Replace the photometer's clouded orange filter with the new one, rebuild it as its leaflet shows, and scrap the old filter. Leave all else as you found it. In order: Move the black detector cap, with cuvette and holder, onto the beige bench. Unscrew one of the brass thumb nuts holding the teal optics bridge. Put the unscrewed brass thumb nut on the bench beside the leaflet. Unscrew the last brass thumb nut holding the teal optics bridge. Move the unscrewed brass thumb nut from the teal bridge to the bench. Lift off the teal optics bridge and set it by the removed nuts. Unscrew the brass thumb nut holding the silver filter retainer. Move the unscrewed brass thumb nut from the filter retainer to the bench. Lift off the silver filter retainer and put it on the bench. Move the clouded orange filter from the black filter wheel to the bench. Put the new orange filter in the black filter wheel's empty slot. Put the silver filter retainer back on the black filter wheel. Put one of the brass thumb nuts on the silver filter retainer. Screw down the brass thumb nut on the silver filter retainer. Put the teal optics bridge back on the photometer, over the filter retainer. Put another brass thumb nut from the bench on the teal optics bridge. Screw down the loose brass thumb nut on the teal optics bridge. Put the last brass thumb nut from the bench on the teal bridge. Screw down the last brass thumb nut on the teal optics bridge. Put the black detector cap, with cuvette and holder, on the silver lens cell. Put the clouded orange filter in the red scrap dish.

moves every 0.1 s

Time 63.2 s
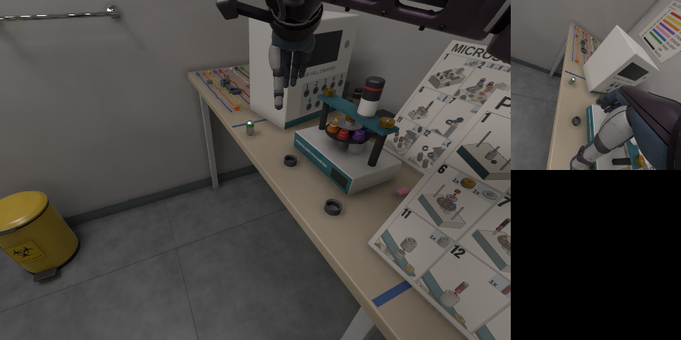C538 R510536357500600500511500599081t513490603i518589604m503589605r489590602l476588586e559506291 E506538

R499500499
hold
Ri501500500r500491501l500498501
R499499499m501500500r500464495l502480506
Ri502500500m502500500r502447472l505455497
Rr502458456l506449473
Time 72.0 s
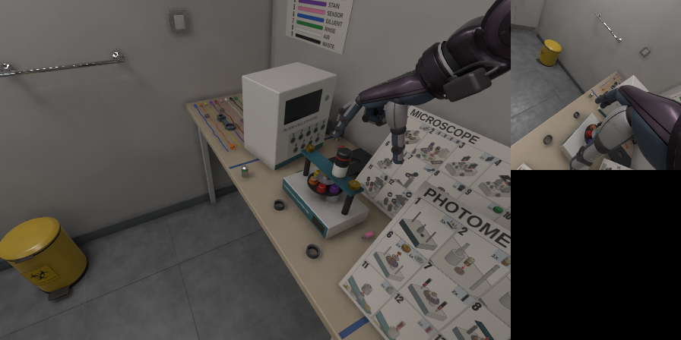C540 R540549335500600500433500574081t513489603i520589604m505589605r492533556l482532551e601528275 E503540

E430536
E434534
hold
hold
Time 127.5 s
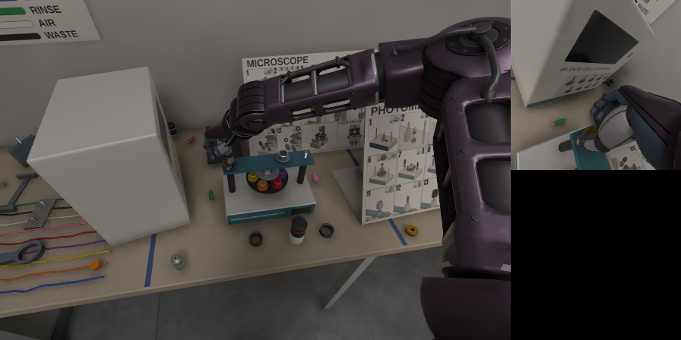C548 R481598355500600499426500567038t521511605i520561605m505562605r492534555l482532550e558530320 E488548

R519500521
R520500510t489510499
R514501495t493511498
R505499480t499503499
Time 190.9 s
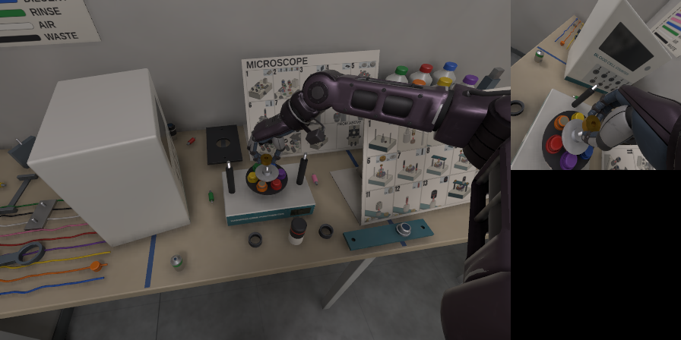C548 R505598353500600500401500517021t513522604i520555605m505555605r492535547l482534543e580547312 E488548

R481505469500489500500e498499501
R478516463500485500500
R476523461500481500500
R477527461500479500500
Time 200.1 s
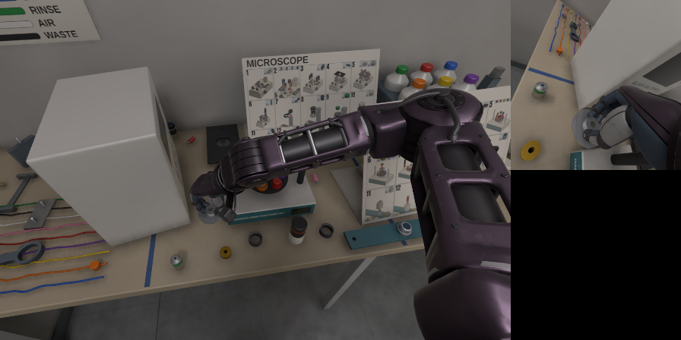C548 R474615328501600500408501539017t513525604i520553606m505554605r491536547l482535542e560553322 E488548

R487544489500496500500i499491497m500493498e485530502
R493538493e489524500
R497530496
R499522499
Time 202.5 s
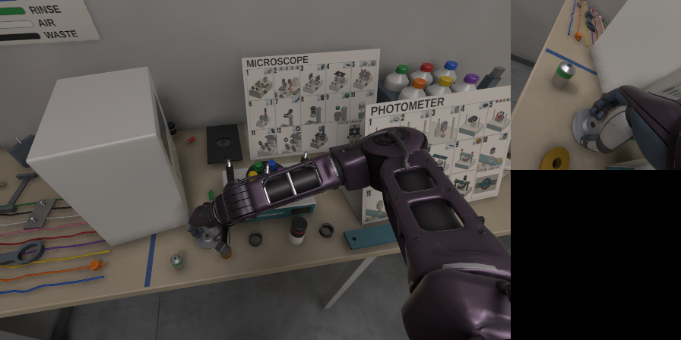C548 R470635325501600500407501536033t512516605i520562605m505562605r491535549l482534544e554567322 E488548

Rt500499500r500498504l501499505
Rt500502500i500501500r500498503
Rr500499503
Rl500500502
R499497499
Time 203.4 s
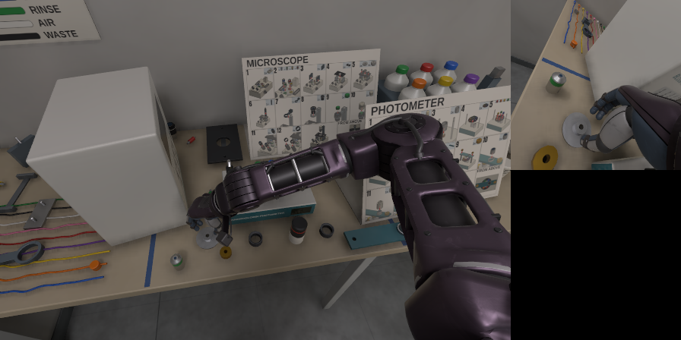C548 R472625326500600501406500535034t512516605i520563605m505562605r492534555l482533550e557559322 E488548

R519457513500496500500
R525461517500496500500e525461491
R530466520500495500500
R533470522499495500500
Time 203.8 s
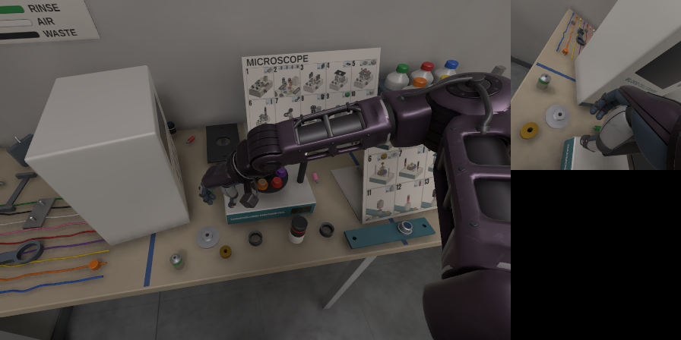C548 R482608333500600501404500529033t512516605i520562605m505562605r492534555l482533550e568543319 E488548

R536476524499496499500
R536483524500496499500
R533489522
R527496518500498500500
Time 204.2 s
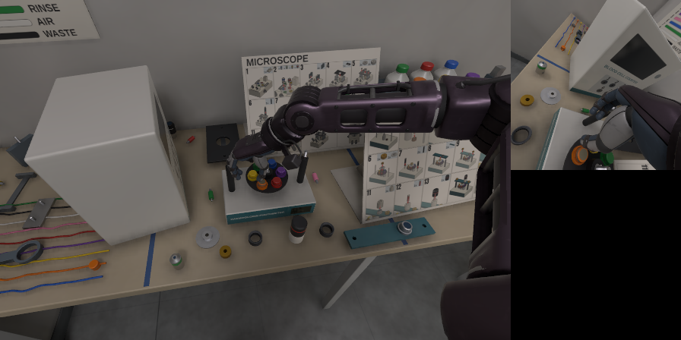C548 R496600342500600500403500524033t512516605i520562605m505562605r492534555l482533550e579541312 E488548

R518504512
R510508507
R504506503
hold
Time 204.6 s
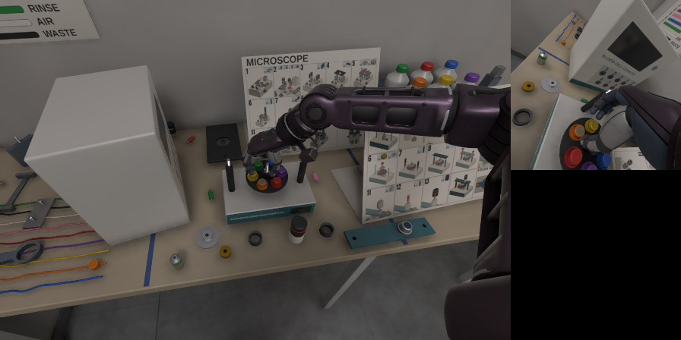C548 R503602347500600500403500523033t512516605i520562605m505562605r492534555l482533550e582544311 E488548

hold
R499501499t500501500m500499500
R499510499t500503500i500499500e499500501
R498519498500501500500t501508499i500497500m500497500r500500499l500500499
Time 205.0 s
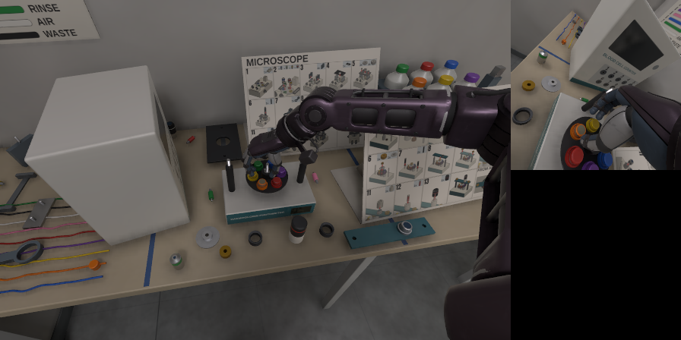C548 R503604347500600500403500523032t512517605i520562605m505562605r492534555l482533550e581544311 E488548

R498520498t500502500i500499500m500499500r500500501l501500500
R499516499t500507499i500497500m500496500r500500499l500500499
R500508499t500501500i500499500m500499500r500500501l500500501
R500503499t500507498i500496499m500497499r500500499l500500499
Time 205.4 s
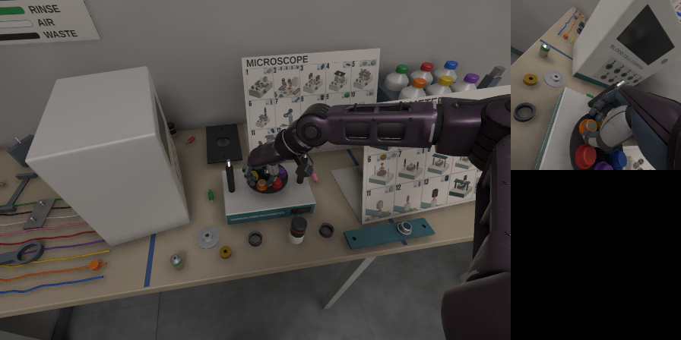C548 R503611347500600500403500523023t513523604i520559605m505558605r492534555l482533550e581547312 E488548

Rt500496500i500499500m501501500r500500501l500500501
Ri500500501
R499499499t500495501m500501501
Rt500502501i500495500m500496500
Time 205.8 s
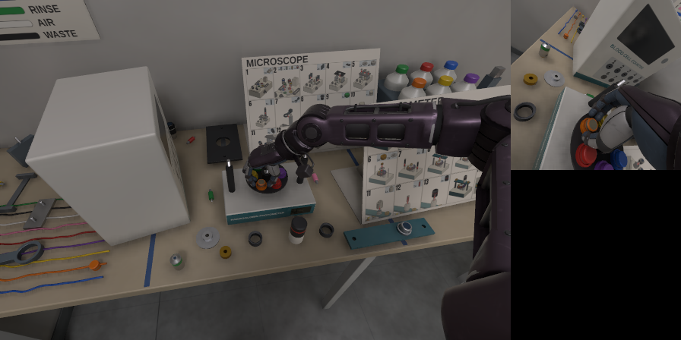C548 R503611347500600500403500523026t513520604i520559606m506559605r492534556l482533551e581547312 E488548

Ri500494499m500495500
Rt500505500i500494500m500495500
Rt500505500i500495500m500495500
Rt500505500i500495500m500495500
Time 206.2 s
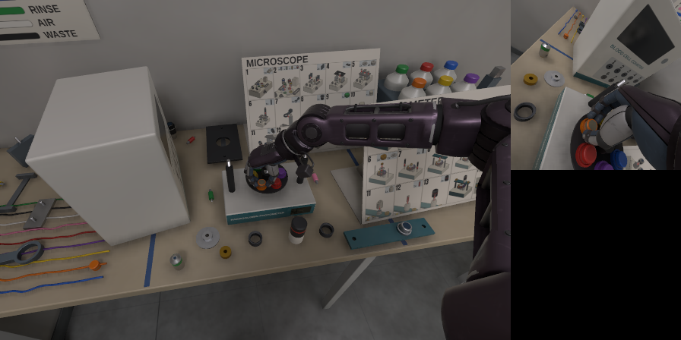C548 R503611347500600500403500523016t513524605i520552606m505553605r492534556l482533551e581547312 E488548

Rt500501500i500499500m500499500
Rt500506498i499498499m500498499r500500499l501500499
Rt501511496i499496498m500496497r500500497l501500498
Rt501513496i499494498m499494497
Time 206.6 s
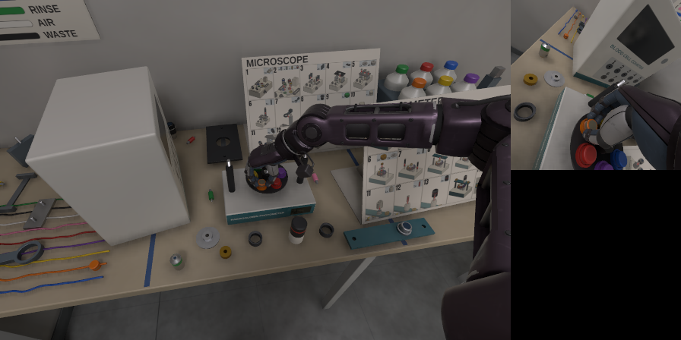C548 R503611347500600500403500523014t513525604i520551605m506553605r492534555l482533550e581547312 E488548

Rl501500498
Ri499494498r500500498l501500498
Rm500494498r500500498
Rr500500498l500500498
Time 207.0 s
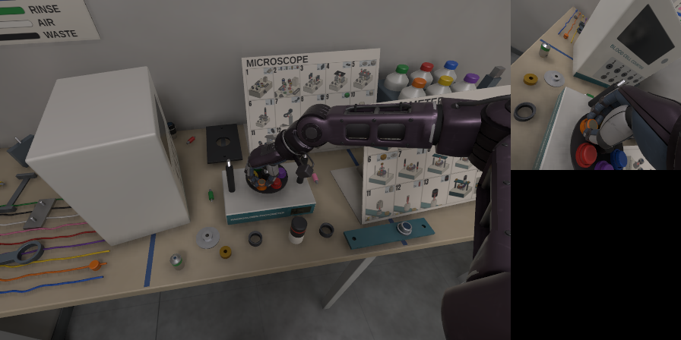C548 R503611347500600500403500524013t513526604i520550605m505552605r492534552l483533547e581547312 E488548

R499499499
R499494499r500500498l500500498
R499489499
R499486499r500500498l500500498
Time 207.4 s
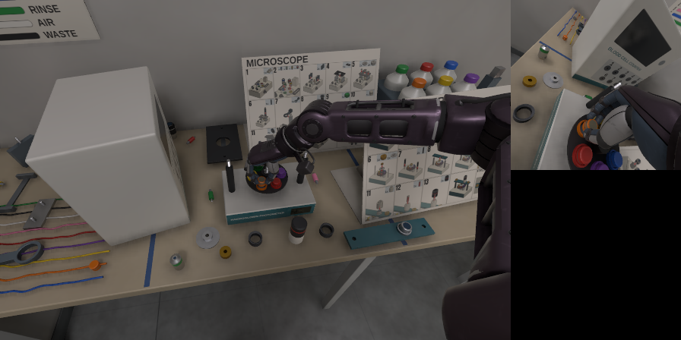C548 R503609347500600500403500523013t513526604i520550605m505552605r492534550l482533545e581546312 E488548

R499486499
R499490499
hold
Rr500501499l500501499
hold
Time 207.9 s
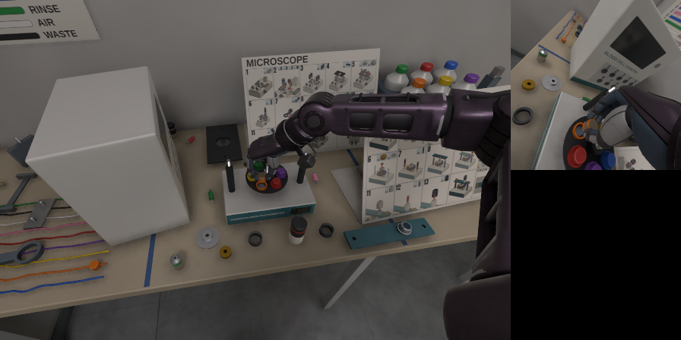C548 R503605347500600500403500524013t513526604i520550605m505552605r492534548l482534543e581545311 E488548

R500498499
R504489499500503500500
R510478499500507500500r499501499l500501500
R522475499500511499500
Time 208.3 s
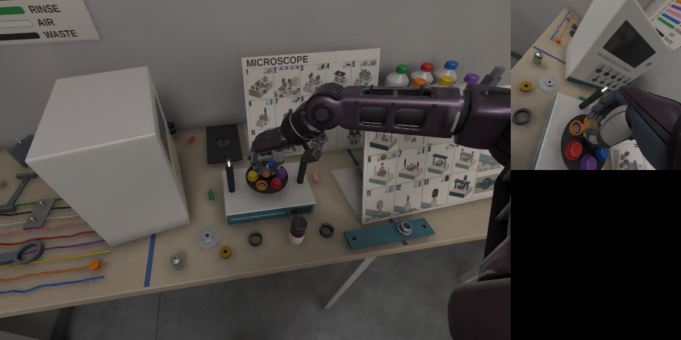C548 R507599347500600500405500530013t513526604i520550605m505552605r491535547l482534543e584543309 E488548

R535478498500516499500e526490476
R544486498500521500500e533495468
R548496499500523500500e531503467
R548508499500525500500e528509467
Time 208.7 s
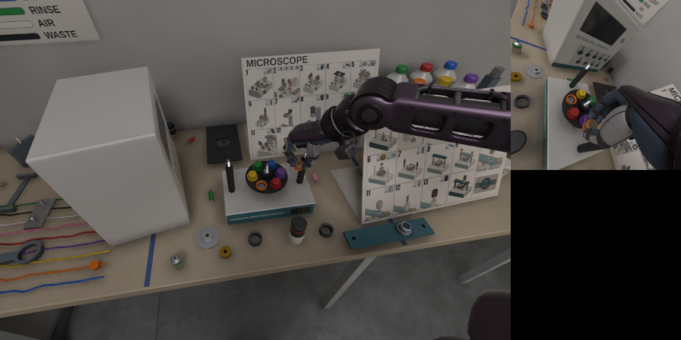C548 R526595347500600500419500558013t513526604i520550605m505552605r491535547l482535543e596541297 E488548

R544518499500526500500
R539528499500526499500
R533536499500526499500
R525543500500524500500
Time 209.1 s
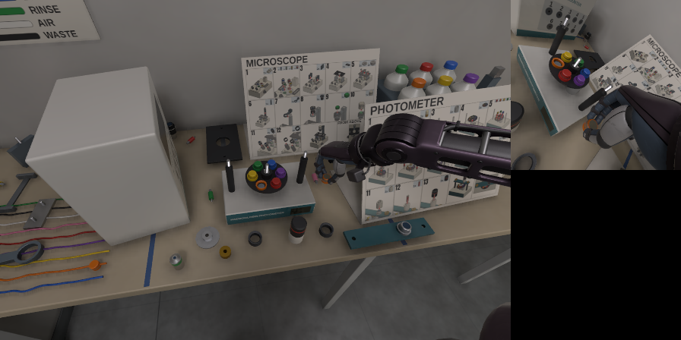C548 R542608347500600500447500585013t513526604i520550605m505552605r491535547l482535543e604547286 E488548

R518546500500521500500
R511545499500517499500
R506541499500512499500
R502533500500507500500
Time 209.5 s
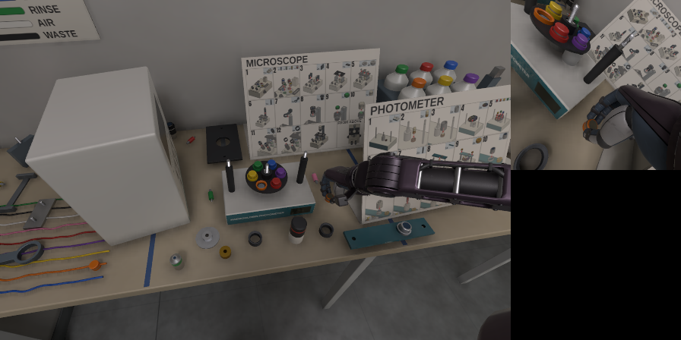C548 R547627347500600499467501594013t513526604i520550605m505552605r491535547l482535543e604553287 E488548

R501527500
R500519499
R499513499
R499507499
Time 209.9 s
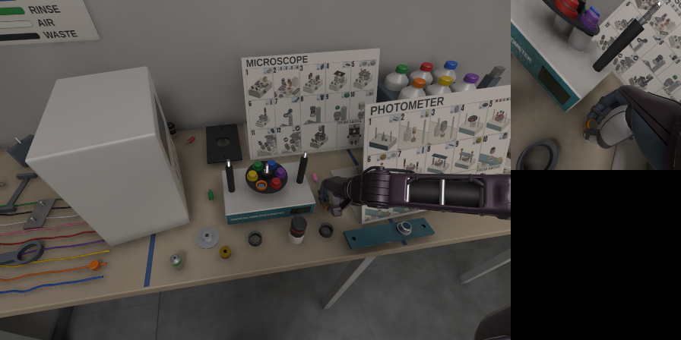C548 R547635347500600499468500595013t513526604i520550605m505552605r491535547l482535543e602557290 E488548

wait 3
Rt500506498i500497499m500497499
Rt500501500i500500501m500499500
Rt500498500i500502500m500502500
Rt500496500i500504500m500504500
Rt500493500i500509499m500508500r500500501l500500501
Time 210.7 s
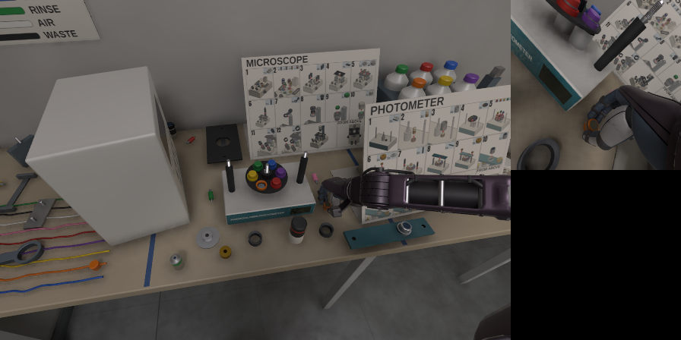C548 R547635346500600500468500595020t513522604i520553605m505555605r491535547l482535543e602557290 E488548

Ri500509500r500499505l501498502
R499499500t500497500i500505500m500504500r500499504l501498504
Ri500502500l500499503
Rr500500502l500500502
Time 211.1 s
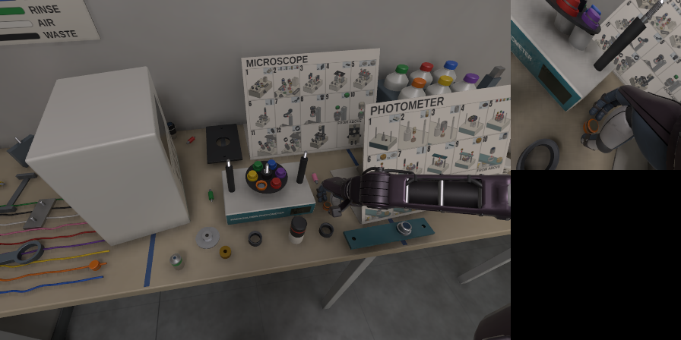C548 R547635347500600499468501595030t512518604i520560605m505561605r491534551l482533547e602557290 E488548

hold
R500493498r500500502l501500501e502494498
R500481496500499500500l500500501
R497473491500496500500r500500502l500500501
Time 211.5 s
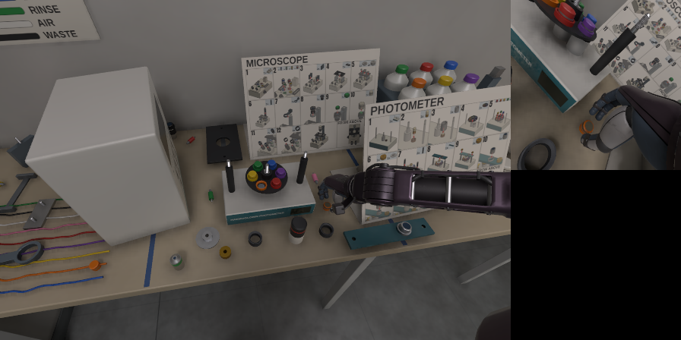C548 R547630345500600500467500594030t512518604i520561605m505561605r491534553l482533548e603555289 E488548

R491470485500493500500l500500501
R484472482500490500500l501500501
R477476482500489500500r500500501l501500501
R471480483500488500500l500500501
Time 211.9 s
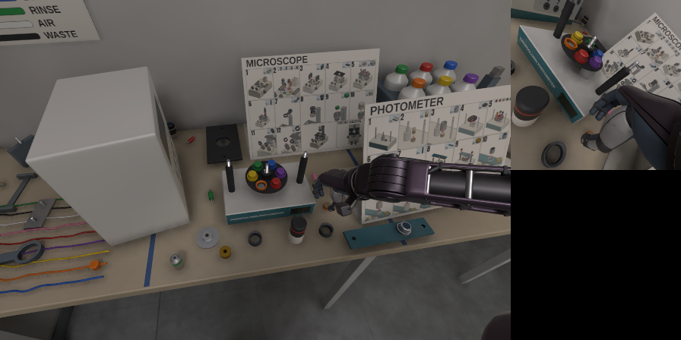C548 R541620339500600500456500590030t512518604i520561605m505561605r491534555l482533549e605552285 E488548

R468482484500486500500l500500501
R467485484500485500500
R466487485499485500500e489492517
R465488485499485500500e486490520
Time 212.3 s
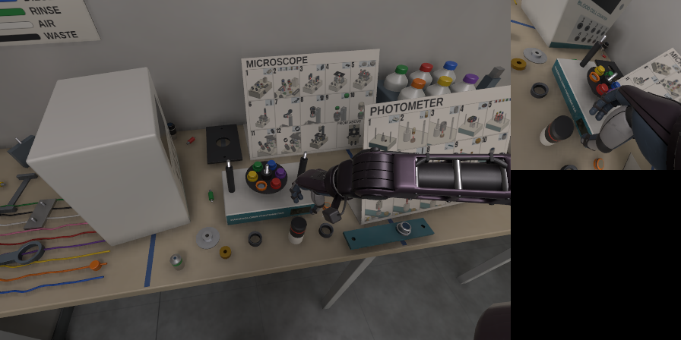C548 R525613332500600500435500576030t512518604i520561605m505561605r491534555l482533550e602550290 E488548

R464490486500484500500e483490522
R464491486500484500500
R464491486500484500500
R464492487500484500500
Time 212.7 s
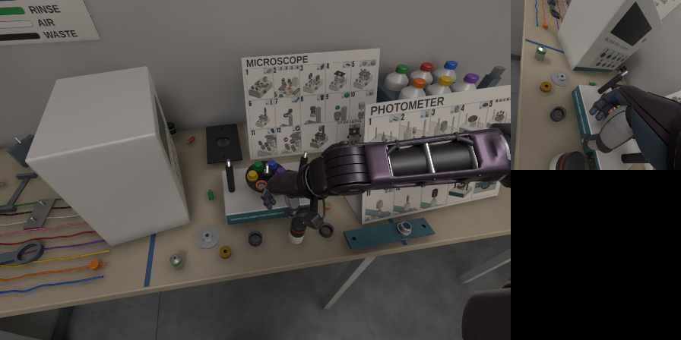C548 R510608326501600500419501558030t512518604i520561605m505561605r491534555l482533550e594545300 E488548

R463493487500484501500
R463494488500485501500
R463495488500486500500
R462495488500487500500e467490522
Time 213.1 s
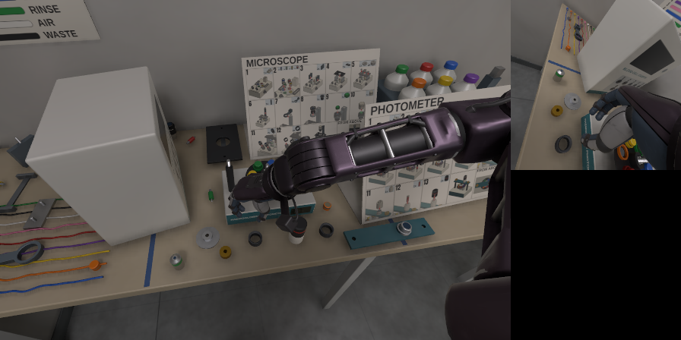C548 R496606321501600500409500541030t512518604i520561605m505561605r491534555l482533550e582543311 E488548

R463496488500488500500
R462497488500488500500
R463497488500490501500
R462498489500492501500
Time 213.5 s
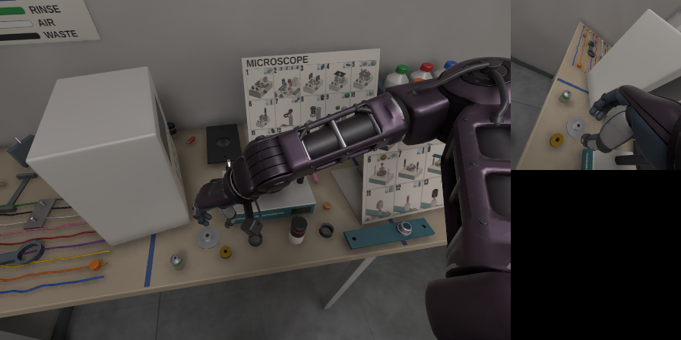C548 R480605316500600500403500525030t512518604i520561605m505561605r491534555l482533550e566540319 E488548

R463499489500495500500
R462499489e460499510
R462499489
R462500490
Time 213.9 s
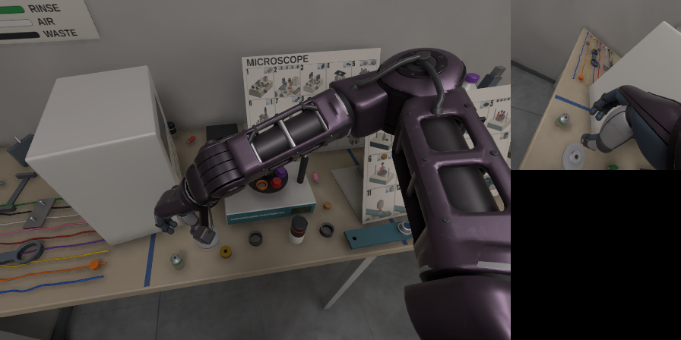C548 R462604312501600500402501520030t512518604i520561605m505561605r491534555l482533550e549539324 E488548

R462502491
R462502491
R463503491
R462504491e463505498
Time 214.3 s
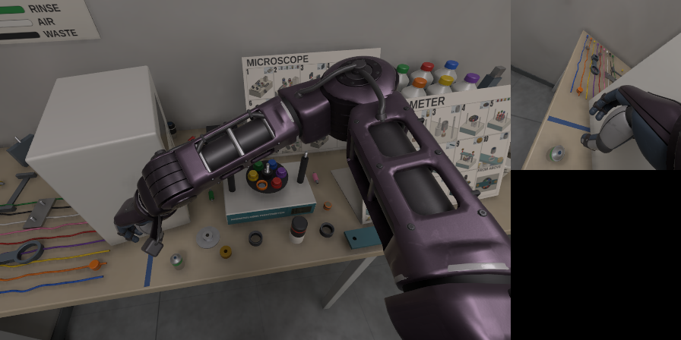C548 R446605308501600500402501520030t512518604i520561605m505561605r491534555l482533550e532542325 E488548

R462505492e461503495
R462507492
R462508493
R463510495e469523492
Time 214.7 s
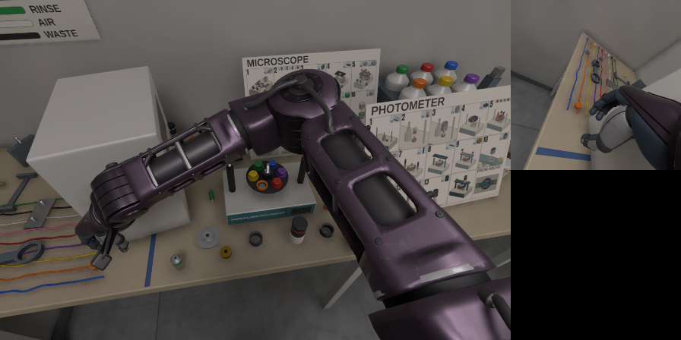C548 R429609305501600500402501520030t512518604i520561605m505561605r491534555l482533550e515545322 E488548

R464512496
R466515497e475537489
R467518499e477545486
R472522502e479542484
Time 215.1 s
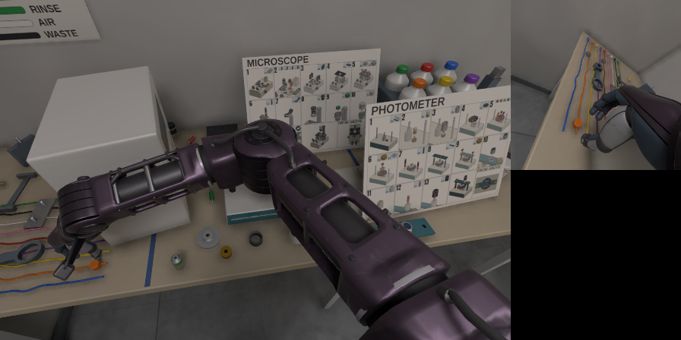C548 R415616305501600500402501520030t512518604i520561605m505561605r491534555l482533550e504560317 E488548

R478522504e484532485
R485520504e490524488
R492515504e496517492
R497509503e499512495
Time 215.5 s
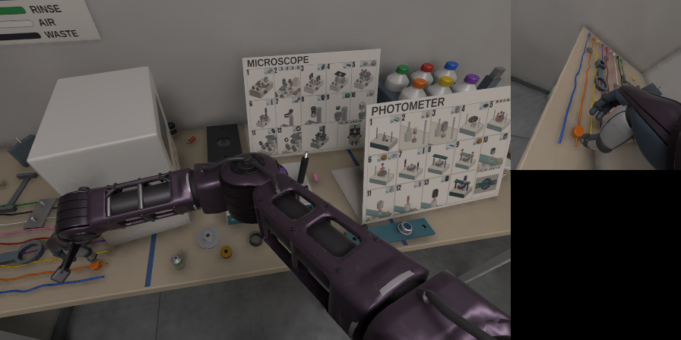C548 R409624307501600500402501520030t512518604i520561605m505561605r491534555l482533550e498571312 E488548

hold
R500501499
hold
hold
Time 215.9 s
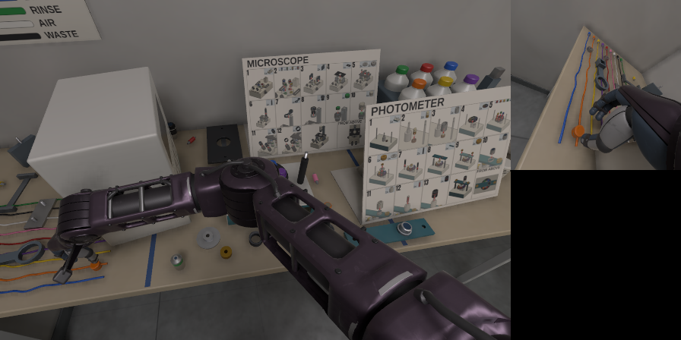C548 R409625307500600500402500521030t512518604i520561605m505561605r491534555l482533550e498573311 E488548

R499507501e501509497
R499516501500499501500e501519494
R499520500e501519493
R500519500
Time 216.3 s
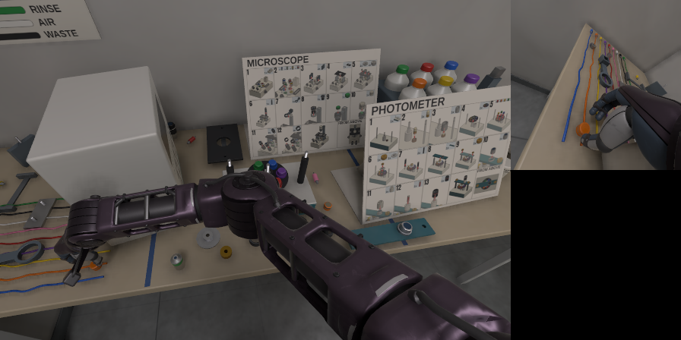C548 R409631307500600500402500520030t512518604i520561605m505561605r491534555l482533550e498578309 E488548

R500515499
R500511499e500510495
R501506499
hold
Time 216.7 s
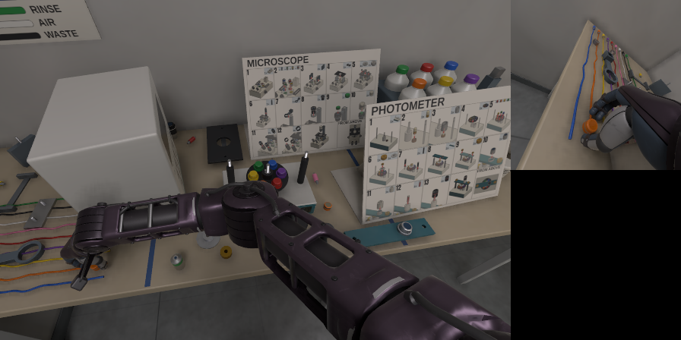C548 R409635307500600500402500520030t512518604i520561605m505561605r491534555l482533550e498582307 E488548

R500500500
hold
hold
Rt500505500i500496500m500495500
hold
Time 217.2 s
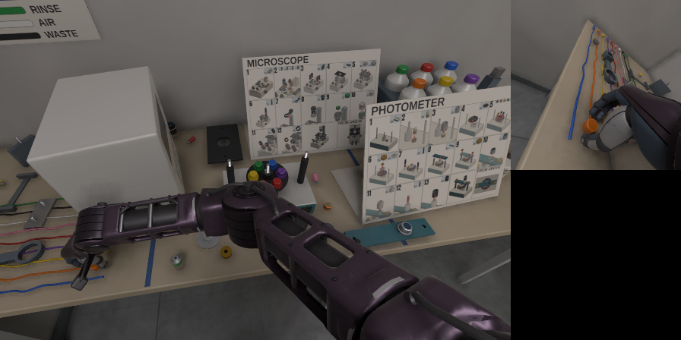C548 R409635307500600500402500520028t513519604i520560605m505560605r491534555l482533550e498582307 E488548

Ri500496500m500495500
Rt500504500i500496500m500495500
Ri500496500m500495500
Rt500504500i500496500m500495500
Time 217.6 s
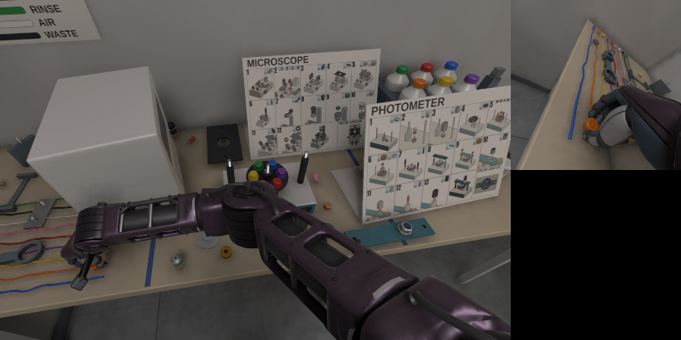C548 R409635307500600500402500520018t513524604i520555605m505554605r491534555l482533550e498582307 E488548

Rt500499500i500496500m501500500
Ri500495500
Rt500503499i499500500m500498499
Rt501509498i499499499m499495498r500500499l500500499
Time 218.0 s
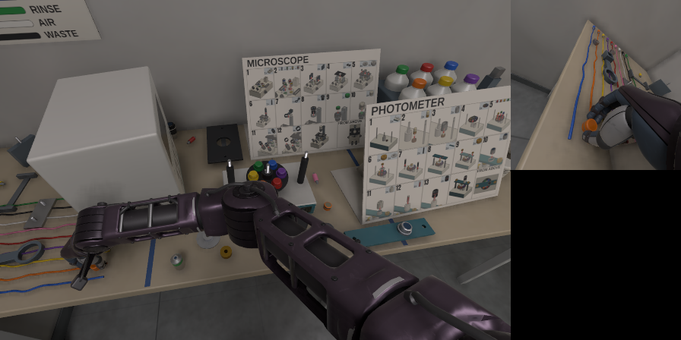C548 R409635307500600500402500520016t512523605i520551606m506553605r491534555l482533550e498582307 E488548

Rt501510498r500500497l501500498
Ri500497499
Rt500508498i500496499m500495499l501500498
Rr500500498l500500498
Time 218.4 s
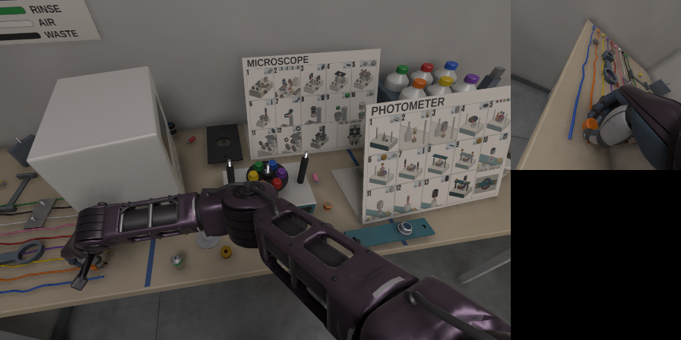C548 R409635307500600500402500520014t513526604i520552605m505552605r491534553l483533548e498582307 E488548

Ri499496499r500500498
Rr500500498l500500498
R501500499
Rr500500498l501501498
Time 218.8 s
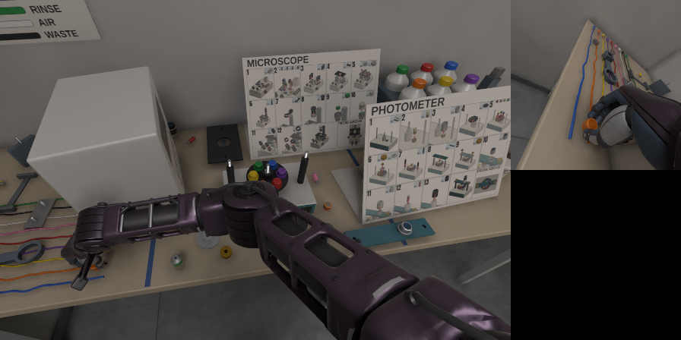C548 R409635307500600500402500520014t513525604i520552605m505552606r492534550l482533545e498582307 E488548

hold
hold
R503492498m500495498r500501499l500501499
R506484497
R511481496
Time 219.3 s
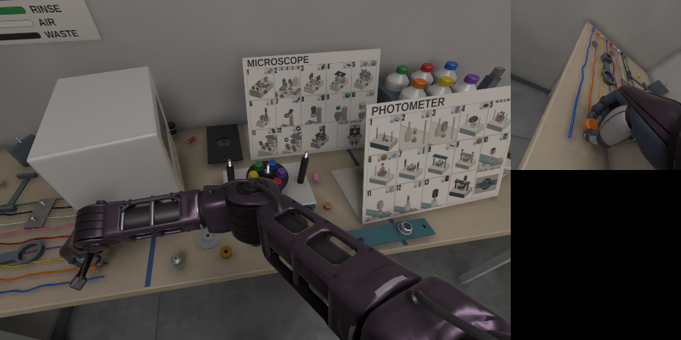C548 R410632307499600500402499520014t513525604i520552605m505551606r492535549l482535544e500581309 E488548

R517484496
R520486497t500509498r500501499
R521487499t500510497m500494497
R521488501t500511497i499495498r500501499l500500499
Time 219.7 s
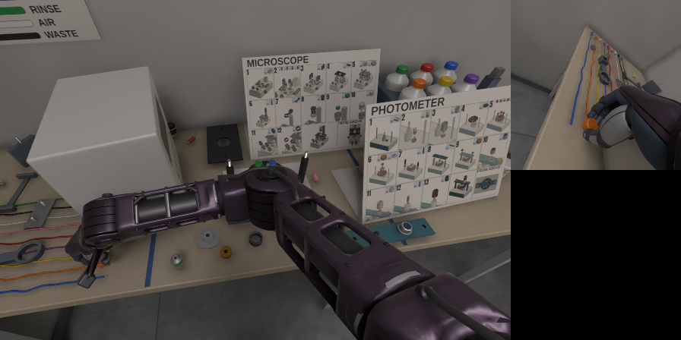C548 R418625306499600500402499520014t513525604i520552605m505551606r492536548l482535543e508579314 E488548

R522488502
R522489503
R522490504500501499500t500512497
R521490504
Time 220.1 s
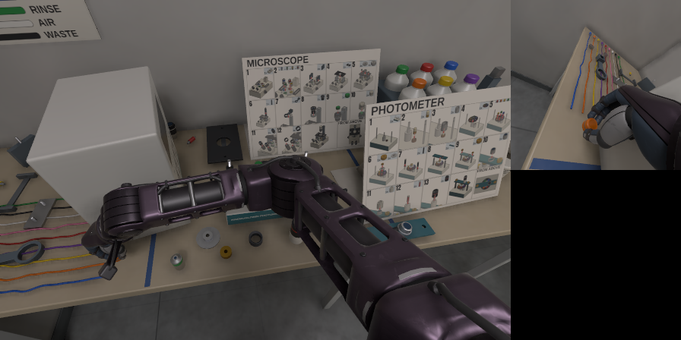C548 R428621307499600500402499520013t512526604i520552605m505551605r492536547l482535542e517578318 E488548

R521490504
R522490505e522491508
R522491505
R521491506
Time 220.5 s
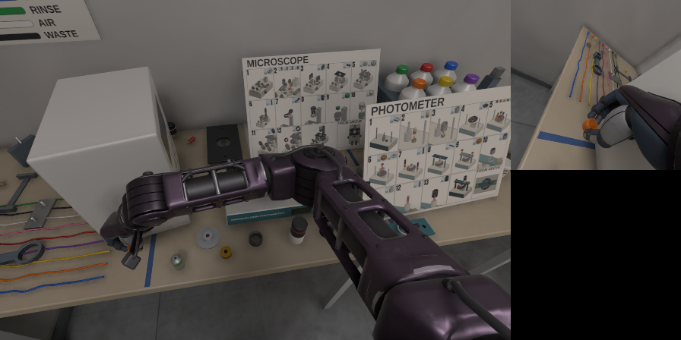C548 R437616310500600500402500521013t512526605i520552605m505551605r492536547l482535542e526575321 E488548

R521491506
R521492506
R521492506
R521492507500501500500
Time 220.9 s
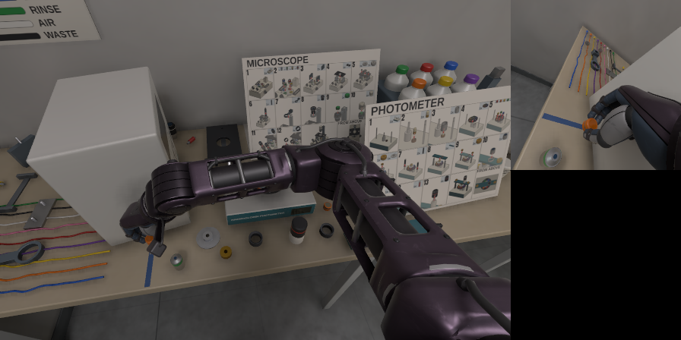C548 R447613313500600500402500521013t512526605i520552605m505551605r492536547l482535542e535572322 E488548

R521492507
R521492507
R521492508
R521492508
